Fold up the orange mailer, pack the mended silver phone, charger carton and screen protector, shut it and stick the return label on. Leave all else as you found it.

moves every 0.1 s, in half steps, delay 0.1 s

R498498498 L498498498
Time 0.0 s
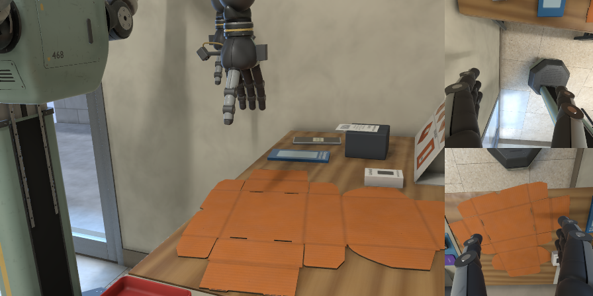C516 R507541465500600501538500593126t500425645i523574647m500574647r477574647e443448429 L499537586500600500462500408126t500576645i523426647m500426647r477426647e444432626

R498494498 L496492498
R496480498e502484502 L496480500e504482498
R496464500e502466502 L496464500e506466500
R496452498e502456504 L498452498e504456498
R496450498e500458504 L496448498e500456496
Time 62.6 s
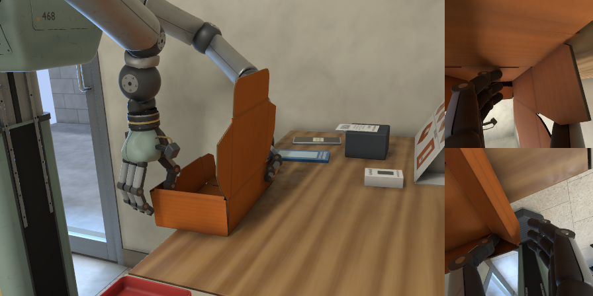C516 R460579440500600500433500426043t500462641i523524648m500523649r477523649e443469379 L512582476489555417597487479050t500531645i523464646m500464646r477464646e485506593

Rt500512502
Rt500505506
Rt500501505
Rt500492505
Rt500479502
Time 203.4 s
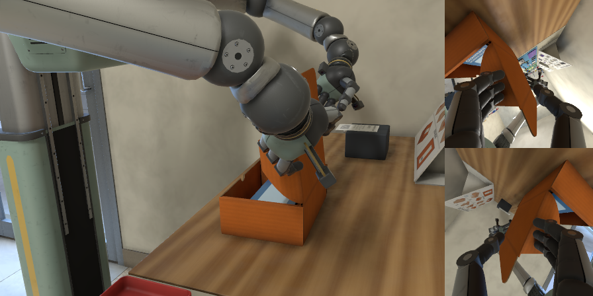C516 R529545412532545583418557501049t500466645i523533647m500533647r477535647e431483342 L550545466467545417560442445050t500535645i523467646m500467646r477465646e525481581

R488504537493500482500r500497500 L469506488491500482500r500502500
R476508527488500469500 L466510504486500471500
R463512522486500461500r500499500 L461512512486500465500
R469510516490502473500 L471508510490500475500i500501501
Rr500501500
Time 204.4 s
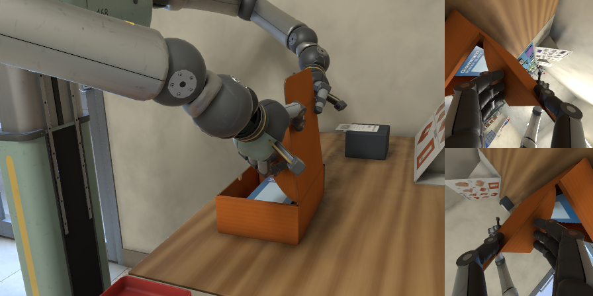C516 R523547420544543579435576495051t500465645i523534647m500533647r477533647e422485340 L541547465477543413543424451051t500536645i523466647m500467647r477467646e519482588

R492502506497498490500 L490502501496500492500i500503500
R483506515493498478500t500501500i500497500 L478508503491500481500
R475510517488500471500e478502497 L470514508486500473500
R473512518488500469500 L468516508484500469500e483510517
R481508513493500476500t500502500 L476512505489500477500t500497500
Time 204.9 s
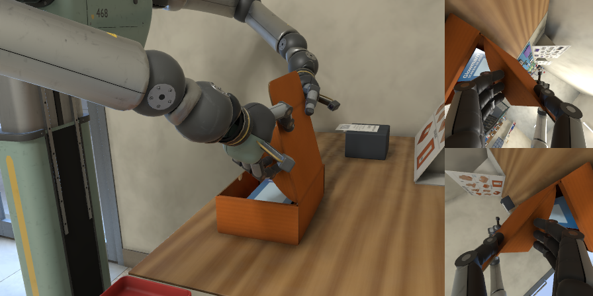C516 R518549422551541575449585488051t500465645i523534646m500533647r477533647e417485340 L536549467485539409529414458051t500536645i523467647m500467647r477467647e516483593

R490504509497500488500
hold
Li500503500
Ri500496500
R498502504500498496500 L494502498498502496500t500497500
R488510509493498482500 L484512505491502482500
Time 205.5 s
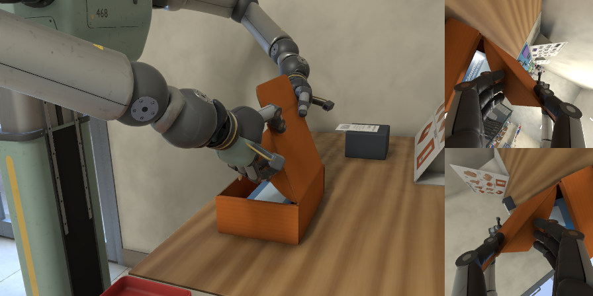C516 R517550423554540575453588487050t500465645i523534646m500533647r477533647e416486340 L535550467487538409525412460051t500535645i523467647m500467647r477467647e514484594

R477518513488500471500i500496501 L475520510486502471500
R471522514486500465500i500495501 L471526512484502467500
R473522512486498465500 L473528512484500465500t500496500
R475524512486498463500t500501501 L473530512484500465500
R479522509488500467500i500496499 L477528509486502469500
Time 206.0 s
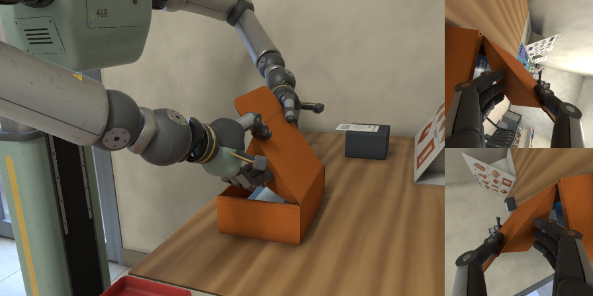C516 R511555425563533571478594476050t500466645i523534648m500533647r477533647e410490340 L529555470496530405500405470051t500536645i523467647m500467647r477467647e510488597

R486514507493500480500i500495499 L484518505491502481500
Rt500499500
Ri500494499 Lt500495499
L498502500
R500498502498498502500t500498499i500495498m500501500r500501500 L498500506500502502500
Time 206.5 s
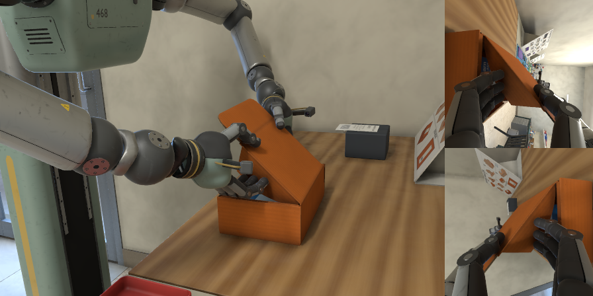C516 R509558426566529569489595471050t500465645i523534647m500533647r477533647e409492341 L527558471499525403489404475051t500535645i523467647m500467647r477467647e509490597

R496498500489498521500t500495500i500499499m500505500r500505500 L506492526507502510500
R494498496480500539500t500492500i500505499m500509500r500508500 L514484541513506517500
R490500493477500547500t500490500i500513500m500511500r500513500 L524480539523510517500t500496499i500501500
R490504493475500550500t500487500i500515501m500512500r500516500 L531480524533514514500t500498499i500499500
R492506492471502548500t500484499i500515501m500512500r500518499 L537480510541518512500t500502500i500498500
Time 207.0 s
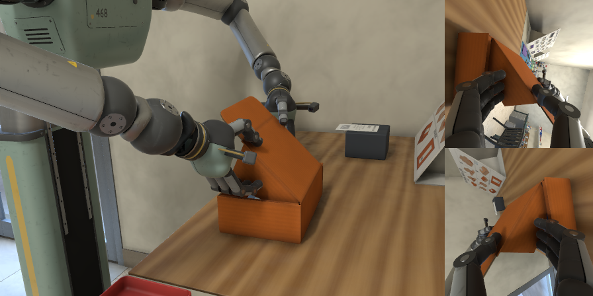C516 R507558425554555563463584459067t500457645i523539646m500542647r477543647e413485339 L531555478491537408498407463047t500531645i523469647m500467647r477467646e508482600

R492510492469504546500t500481498i500514500m500512500r500514499e584464503 L540482502545520507500t500503500
R492512494462510542500t500480498i500513500m500512500r500509500e603466512 L540484494544522503500e565462440
R494514496458514537500t500483497i500510499m500509499r500505500 L539486486544522499500
R494516500456514533500t500488498m500506500 L537490476544524491500
R494516502456512535500t500495499 L536496466539526484500
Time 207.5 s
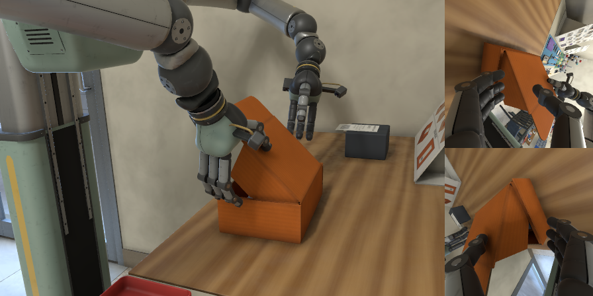C516 R505561423532587537433548443110t500430643i523558647m500558647r477560646e439477343 L541553478473568432491428431049t500533644i523467647m500467647r477467647e524473584

R496516504458510539500i500501500m500501500 L534502458537526478500t500501501
R496516508458510541500t500503501e652460593 L531504452535526474500
R493514510461510544500t500506502 L529510448532528472500
R493512512465512544500t500508503e623444617 L527516444528530472500
R491508519472520540500t500510504e597442611 L518524437523530477500
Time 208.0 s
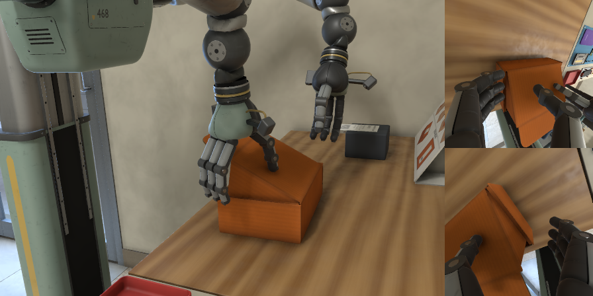C516 R504565425500600501419501441115t500427642i523560646m500560647r477560646e474466367 L551556467477591465459458419050t500535645i523467647m500467647r477467647e537463553

R491504521480532531500t500511504e570456598 L512532429519532481500
R488502527487544523500t500511503e544470572 L502544426513530487500
R488500529493550516500t500511503e527474549 L496548424506528492500
R490502529496554508500t500510502e514490527 L488552433502526496500
R494502530498556502500t500508502e504506506 L487546445500520498500
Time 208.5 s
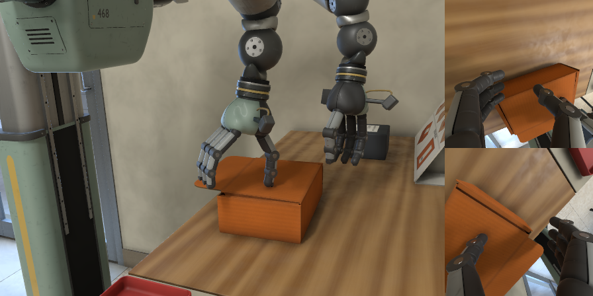C516 R502565431477597494406476475105t500437645i523560646m500560647r477560646e484457383 L554567448482597482433474430050t500535645i523467647m500467647r477467647e538465521

R496502530500554500500t500506501 L480546467498510498500
R496502532502554500500 L475542483498504498500
R496504534502554498500t500503500 L472526500
R496504530500548498500t500501500 L472512508500500500500
R497502520500528500500t500500499 L482502507
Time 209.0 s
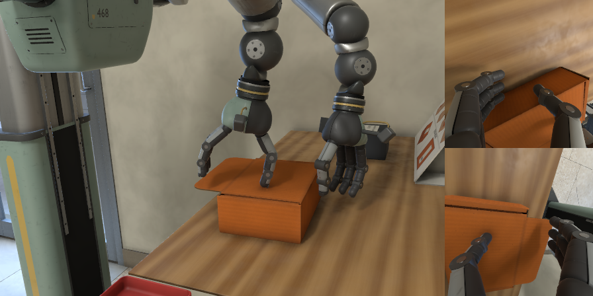C516 R502566439478598505406478524099t500443646i523560646m500560647r477560646e483462380 L548578442481597483428475435050t500535645i523467647m500467647r477467647e537471516

R498502508502510502500t500499499
Rt500499499 L498498500
R498500500t500498499
Rt500497500
Rt500497500
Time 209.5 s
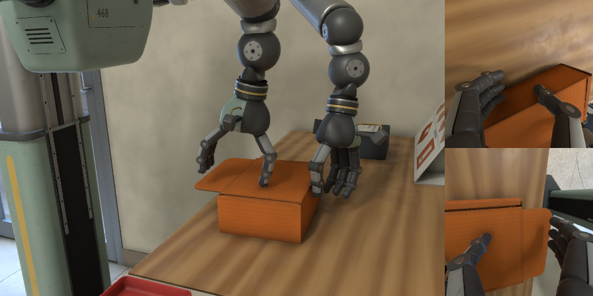C516 R502566441479597507408477532101t500441645i523560646m500560647r477560646e483463379 L546578442481597483428474435050t500535645i523467647m500467647r477467647e537471517

Rt500497500 L498498502
Rt500496499
hold
R498500500500500500500t500496499
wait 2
R498506504495500488500t500498500
R496514506488504473500
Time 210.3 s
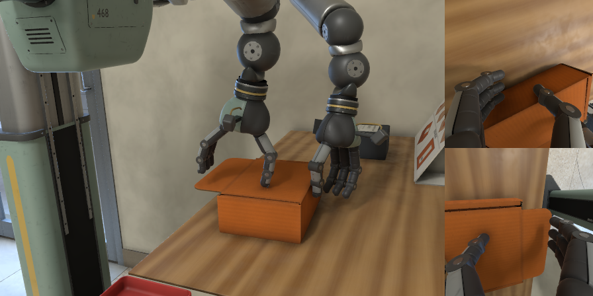C516 R502566441480598507408479532104t500438644i523560646m500560647r477560646e483463379 L547578442481597483428474435050t500535645i523467647m500467647r477467647e537471517

R494516508486506463500
R493518510484506459500 L498496502
R491520511484504459500t500501501
R489520511484504459500e527510549
R483518513486502461500t500502500e534500570
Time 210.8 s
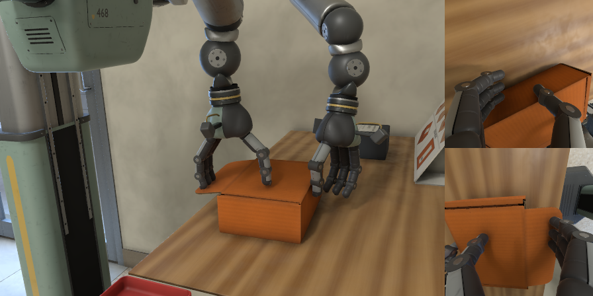C516 R501571443515599493408516537106t500437645i523560646m500560646r477561646e487464386 L546577443481597483428474435050t500535645i523467647m500467647r477467647e538471517

R473518516486500467500r500499501e540494596 L498500500
R463512516491500477500t500501500r500499501e534490596
R455506519e523482585
R474500508r500499500e511482551
R512496491498500498500e498480500
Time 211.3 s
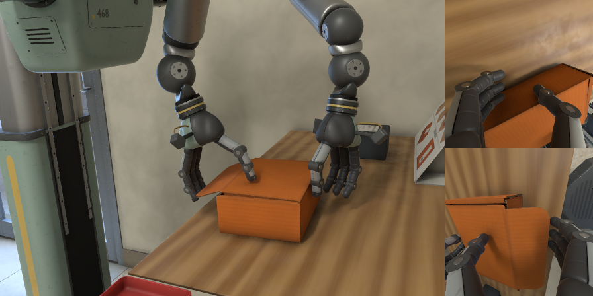C516 R493574447535593486414537535106t500437645i523560646m500560646r477560647e494460407 L547578443481597483428474435050t500535645i523467647m500467647r477467647e537471517

R537488482496500494500t500502500e493482478
R541478480495500488500r500501500e496484492
R539470482r500501500
R539464484500500500500
R543466481503502510500e474476433 Lt500501500
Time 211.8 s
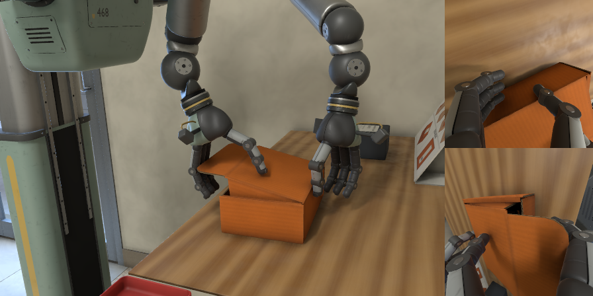C516 R502569443540590484416543534104t500439645i523560646m500560646r477561646e492454402 L547577442481597483428475435049t500533645i523467647m500467647r477467647e537471517

R551470479505502516500e467484418 Lt500503500
R561480474507502516500r500497501 Lt500505500
R565492474r500496501 Lt500506500
R547498479m500498501r500496501 L490502503500504500500t500507500
R521498491r500496501 Lt500508501
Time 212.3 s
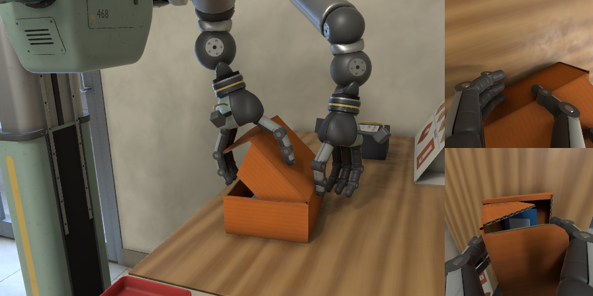C516 R516563437531594487413533536104t500439645i523560646m500561646r477562646e486451388 L548577442481597483429474435047t500531644i523467647m500467647r477467647e538471517

R492488504498500494500r500496501
R471472516495500486500e508474532 Lt500506501
R457456523493500482500e511454555 Lt500505500
R449444527491500482500e510442570 Lt500504500
R451440527r500499500e498428570 Lt500503500
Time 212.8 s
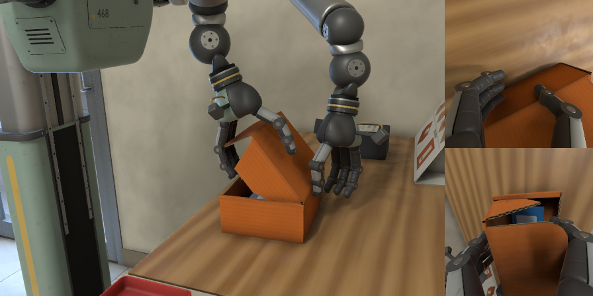C516 R511556440540590484416543534103t500438645i523560646m500559647r477558647e487442398 L547578442481597483428474436053t500537645i523467647m500467647r477467647e538471517

R459446520r500502499e487432545
R473462512m500501499 Lt500501500
Lt500499500
Rm500501500
Rr500501500 Lt500498500
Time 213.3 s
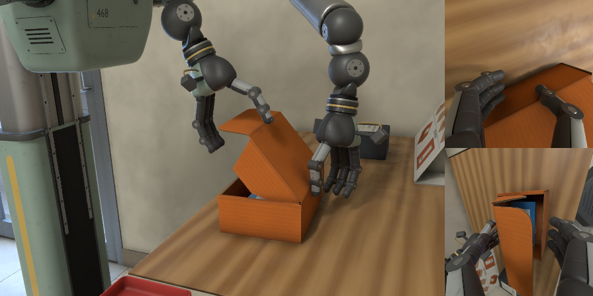C516 R504546444542589483418546534104t500439645i523560646m500560646r477559646e485432405 L547578443481597483428474436054t500538645i523467647m500467647r477467647e537471517

R496498500t500501500i500499500m500499500r500499500 Lt500497500
R490484505502500506500t500504500i500496500m500495500r500495500
R482462509507500518500t500508500i500492500m500491500r500491500
R482454509512500527500t500511500i500490500m500490500r500489500
R486456505514500533500t500510500i500489500m500489500r500489500
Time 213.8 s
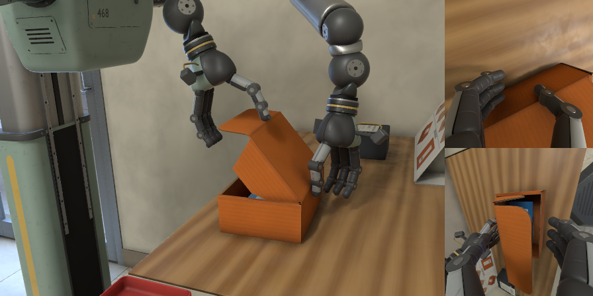C516 R502541445534593486414537535094t500443645i523555646m500554647r477554646e481428397 L547578443481597483428474436051t500536645i523467647m500467647r477467647e538471517

R498462502516500535500i500489500m500489500r500494500
R508470502516500537500t500506500i500495500m500495500r500494500 L498498500
R516484497516500537500t500506500i500495500m500495500r500495500
R526494494516502539500t500499500m500498500r500497500
R531504490516502539500t500510500i500491500m500491500r500492500
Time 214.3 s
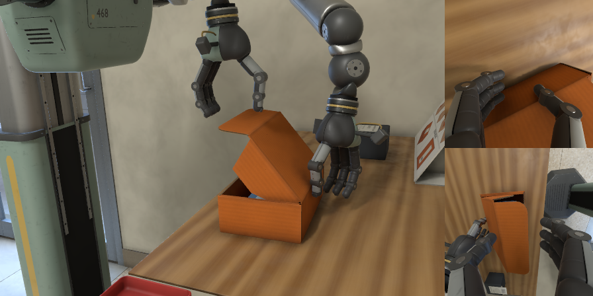C516 R503534445501600499407501538073t500453645i523544646m500544647r477543646e476431384 L547578442481597483428474436051t500535645i523467647m500467647r477467647e537471517

R537512488516500537500t500499500i500499500m500499500r500499500e520530507
R527512488512500525500t500503500
R510506495505500510500t500501500
R498500500
hold
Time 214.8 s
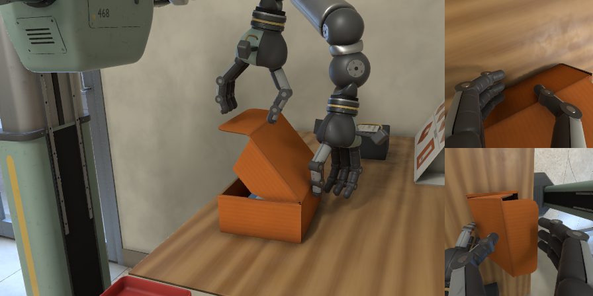C516 R510536443477597509410475537068t500455645i523541646m500541647r477541646e479436385 L547578442481597483428474436051t500535645i523467647m500467647r477467647e538471517

hold
R494516502500500502500
R486544507502500506500
R477564511500500500500
R471572514493500486500
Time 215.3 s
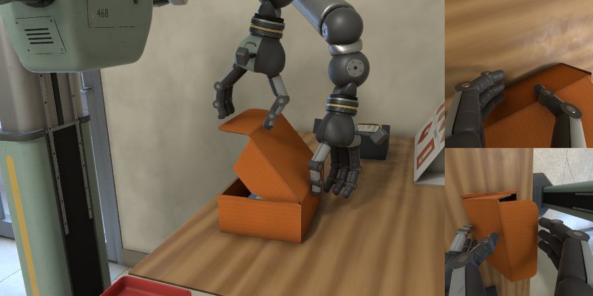C516 R508543444475596510411473536068t500456645i523542646m500542646r477542646e481441385 L547578442481597483428474436051t500535645i523467647m500467647r477467647e538471517

R467568514488500473500
R469554514486500463500e511512513
R475544510483500457500
R480538507481500455500
R490532503481500457500
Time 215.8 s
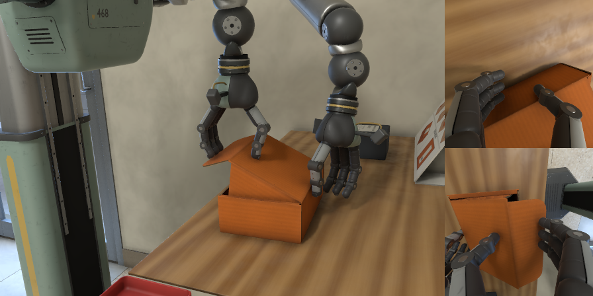C516 R501558447505600498408506538068t500457645i523542646m500542646r477542646e485445391 L546578443481597483428474436051t500535645i523467647m500467647r477467647e538471517

R496526500481500457500
R504522498481500457500
R510518495481500457500
R518500493r500499501
R523476491500500502500e488478471
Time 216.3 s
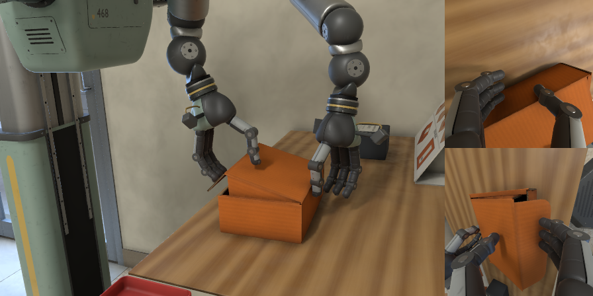C516 R502565446542589482417545533069t500457645i523542646m500543646r477543646e493449411 L547578443481597483428474436051t500535645i523467647m500467647r477467647e537471517

R529470486509500519500m500498500e471466420
R529480486514500527500r500497500
R529494486514500529500r500496500
R531502488514500529500
R524512493509500518500m500497500r500495500
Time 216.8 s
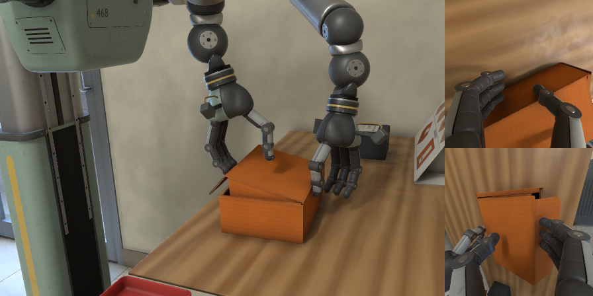C516 R509561443523597490410525537070t500457645i523544646m500544646r477545647e486445392 L547578442481597483428475435049t500533645i523467647m500467647r477467647e537471517

R512520499502500502500i500497500m500495500r500493500
R504524504502500500500
R502524504505502510500i500495500m500492500r500490499 Lt500504501
R490518507507502516500i500494500r500489499 Lt500505501
R475506513507502512500m500492500 Lt500506501
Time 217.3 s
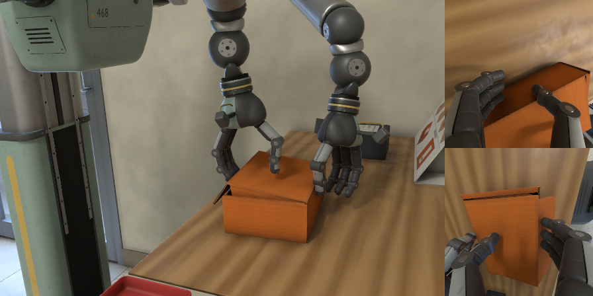C516 R510567443512599494408513537070t500457645i523544646m500544646r477545647e487451391 L547577442481597483428474435047t500531645i523467647m500467647r477467647e537471517

R473500514504500506500i500496501r500492500
Ri500500501m500498500 Lt500505500
R494498502i500502500m500503500 Lt500504500
Rm500504500r500501500
Rr500502500
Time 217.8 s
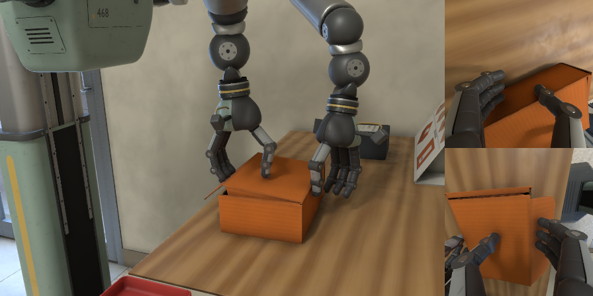C516 R506567445508600496408509538065t500456645i523541647m500539646r477536646e487451390 L547578443481597483428474436052t500536645i523467647m500467647r477467647e538471517

Rr500503500 Lt500501500
R496492502502500504500t500496500i500504500m500505500r500507501
R494484502504500508500t500493500i500507500m500508500r500512501
R494482502505500510500t500490500i500510500m500511500r500517500 Lt500500499
R494482502505500510500t500491500i500509500r500512500
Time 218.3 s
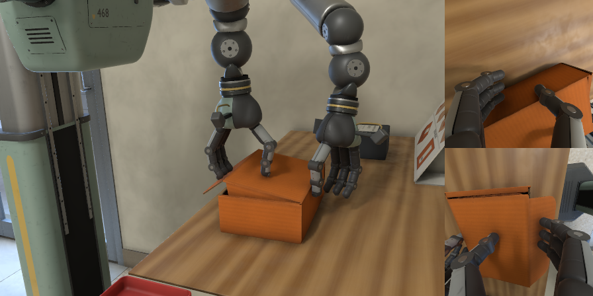C516 R506565446504600498407505538076t500453645i523546647m500546647r477545647e486450389 L547578443481597483428474436052t500537645i523467647m500467647r477467647e538471517

R494482502505500510500r500506499 Lt500499500
R494482502505500510500t500495500r500501500
R494484502503500510500i500501500r500499500
R496484502503500510500t500499500 Lt500499500
R496482502505500510500
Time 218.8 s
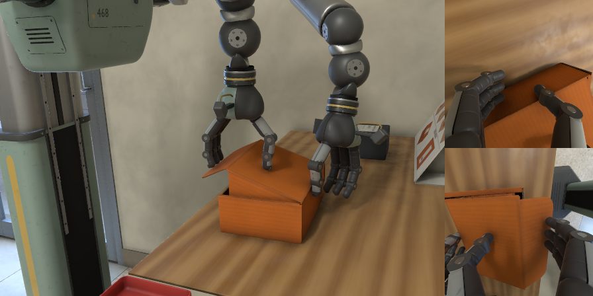C516 R504561446495600502408495538090t500445645i523553647m500553647r477553647e485449387 L547578442481597483428474436051t500536645i523467647m500467647r477467647e538471517

R494486502504500508500 Lt500499500
R496498500496500494500e503492510
R498512500489500477500e507492520
R506518498486500469500e511498523
R512518495488500469500e511502523
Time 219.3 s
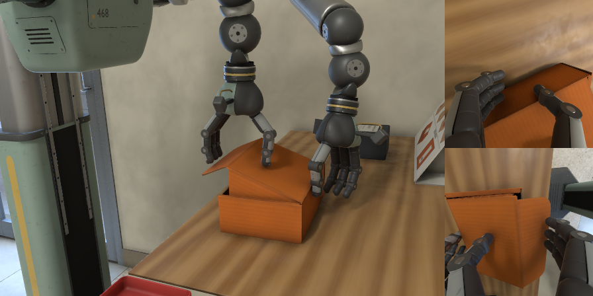C516 R504561446502600499407502538090t500445645i523553647m500553646r477553647e485447390 L547578442481597483428474436051t500535645i523467647m500467647r477467647e538471517

R519514491493500478500
R525510488495500488500
R519504491
Ri500498500
Ri500497500m500497501r500497500
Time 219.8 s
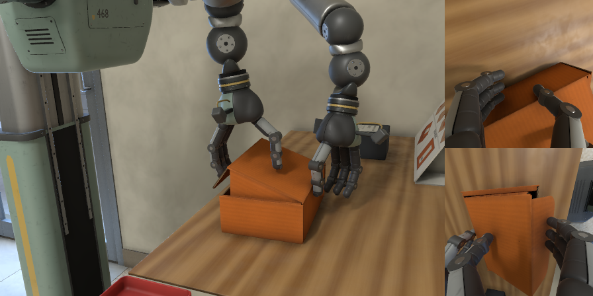C516 R509564444515599494409516537092t500445645i523555646m500555646r477555647e487448392 L547578442481597483428474436050t500534645i523467647m500467647r477467647e538471517

Rr500496500
R500498498500500500500
R508492496505500510500i500496500m500497500r500496500 Lt500501500
R518486493509502521500m500496500 Lt500502500
R525490488509502521500r500496500
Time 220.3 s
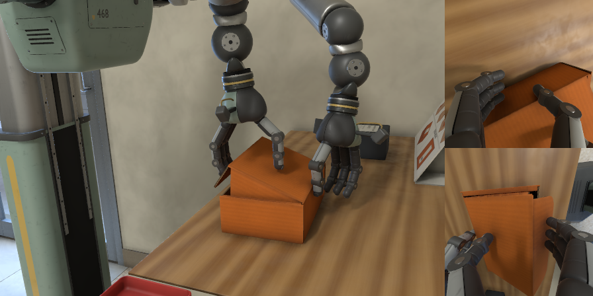C516 R511563444507600497408508538091t500445645i523554646m500554647r477554646e485448389 L547578442481597483428474435049t500534645i523467647m500467647r477467647e538471517

R527498488509500518500i500497501
R527504488507500512500
R525506490502500506500m500496500 Lt500503501
R516504495i500496501
R506500498r500495501
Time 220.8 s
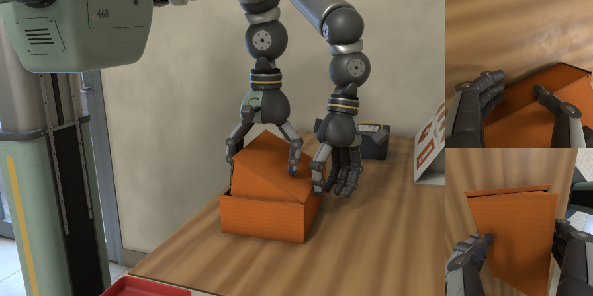C516 R517563441496600501407497538091t500445645i523554647m500554646r477554646e486450388 L547578442481597483428474435049t500534645i523467647m500467647r477467647e538471517

hold
Ri500496500m500496501
Ri500496500 Lt500503500
R496504502498500494500
R486516505493500482500i500496500m500496500 Lt500504500
